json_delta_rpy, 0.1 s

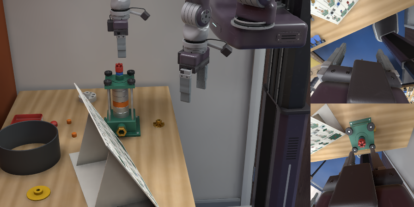R 457 -39 309, 0 0 -100, -2 -100 0, 49. L 259 333 314, 0 0 -100, -57 -82 0, 94. Base. Camera 466 1516 855, -7 -90 -44, -100 8 -1

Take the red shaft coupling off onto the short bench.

{"right": {"position": {"x": 2.9, "y": -0.3, "z": -12.2}, "rotation": {"roll": 0.1, "pitch": -0.2, "yaw": 0.0}, "grip": 0.39}}
